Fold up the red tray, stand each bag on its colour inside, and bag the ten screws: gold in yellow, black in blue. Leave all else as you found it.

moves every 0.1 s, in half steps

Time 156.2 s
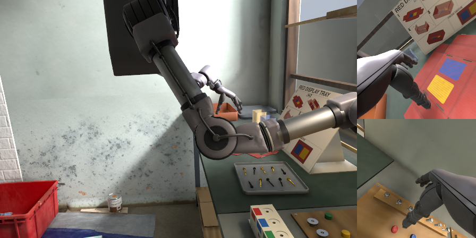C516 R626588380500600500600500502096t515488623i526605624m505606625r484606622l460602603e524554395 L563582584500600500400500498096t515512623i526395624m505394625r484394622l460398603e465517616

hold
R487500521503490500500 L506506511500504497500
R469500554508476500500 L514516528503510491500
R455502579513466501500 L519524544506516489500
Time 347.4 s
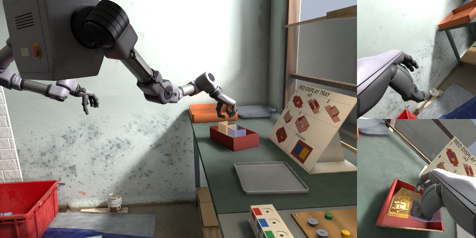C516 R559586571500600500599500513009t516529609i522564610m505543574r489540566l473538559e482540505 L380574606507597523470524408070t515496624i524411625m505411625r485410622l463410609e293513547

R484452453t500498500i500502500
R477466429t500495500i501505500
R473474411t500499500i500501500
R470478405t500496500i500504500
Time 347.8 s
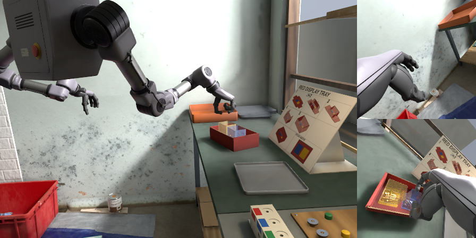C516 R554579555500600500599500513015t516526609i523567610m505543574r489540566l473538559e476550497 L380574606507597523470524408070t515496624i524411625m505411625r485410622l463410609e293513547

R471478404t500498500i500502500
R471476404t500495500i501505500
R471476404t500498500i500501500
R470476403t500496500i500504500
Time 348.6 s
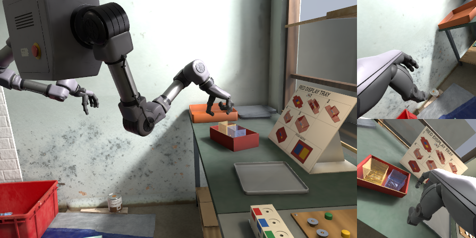C516 R545572527500600500599500513036t515512614i524581615m505543574r489540566l473538559e466563478 L380574606507597523470524408070t515496624i524411625m505411625r485410622l463410609e293513547

Rt500491510i501509510
R501500499t500491506i501508506
Rt500491503i501509502
Rt500489500i501511500
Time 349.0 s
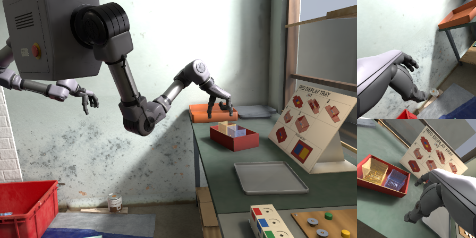C516 R545572527500600500599500513058t515497625i525596626m505543574r489540566l473538559e466562478 L380574606507597523470524408070t515496624i524411625m505411625r485410622l463410609e293513547

Rt500489499i501510499
hold
hold
Rt500498500i500501500
hold
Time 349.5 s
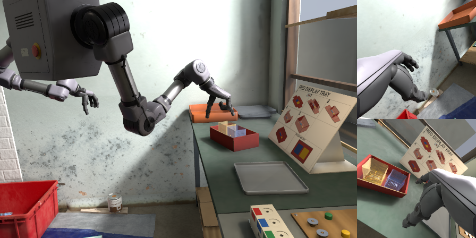C516 R545572527500600500599500513071t515488623i526604625m505543574r489540566l473538559e466562479 L380574606507597523470524408070t515496624i524411625m505411625r485410622l463410609e293513547

hold
hold
hold
hold
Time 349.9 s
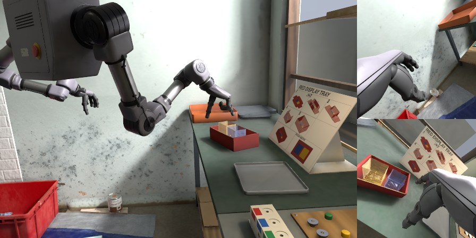C516 R545572527500600500599500513071t515488623i526604625m505543574r489540566l473538559e466562479 L380574606507597523470524408070t515496624i524411625m505411625r485410622l463410609e293513547

hold
hold
hold
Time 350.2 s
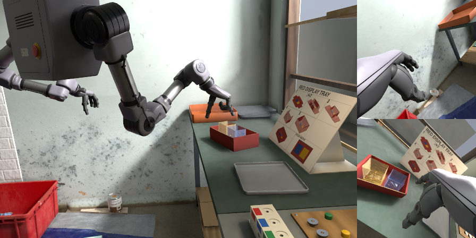C516 R545572527500600500599500513071t515488623i526604625m505543574r489540566l473538559e466562479 L380574606507597523470524408070t515496624i524411625m505411625r485410622l463410609e293513547

hold
hold
hold
hold
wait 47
done
